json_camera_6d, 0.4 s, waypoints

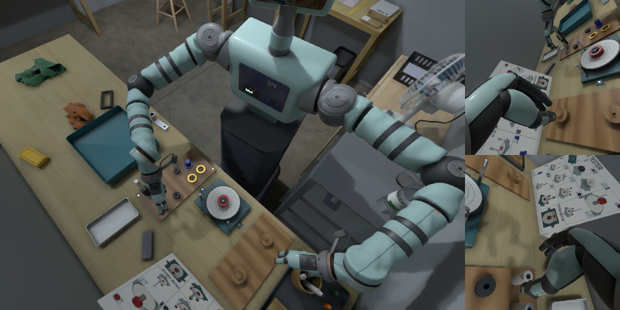R -241 164 748, -5 47 88, 19 87 -45, 58, tips 12 4 104, 18 74 105, 3 75 105. L 149 295 593, -22 45 87, 97 18 16, 9, tips 13 -28 105, 18 -50 106, 3 -50 105. Base. Camera 850, 5 -47 -88
{"right": {"position": [-0.241, 0.164, 0.748], "rotation": [0.981, -0.146, 0.132, 0.190, 0.870, -0.454], "gripper": 0.058, "thumb": [0.012, 0.004, 0.104], "index": [0.018, 0.074, 0.105], "middle": [0.003, 0.075, 0.105]}, "left": {"position": [0.149, 0.295, 0.593], "rotation": [0.084, -0.875, 0.476, 0.971, 0.180, 0.158], "gripper": 0.009, "thumb": [0.013, -0.028, 0.105], "index": [0.018, -0.050, 0.106], "middle": [0.003, -0.050, 0.105]}, "base": [0.000, 0.000, 0.000]}

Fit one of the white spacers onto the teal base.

{"right": {"position": [-0.256, 0.171, 0.757], "rotation": [0.984, -0.124, 0.125, 0.168, 0.873, -0.457], "gripper": 0.059, "thumb": [0.012, 0.004, 0.104], "index": [0.018, 0.074, 0.105], "middle": [0.003, 0.075, 0.105]}, "left": {"position": [0.149, 0.294, 0.593], "rotation": [0.084, -0.875, 0.476, 0.971, 0.180, 0.158], "gripper": 0.009, "thumb": [0.013, -0.029, 0.105], "index": [0.018, -0.050, 0.106], "middle": [0.003, -0.050, 0.105]}, "base": [0.000, 0.000, 0.000]}
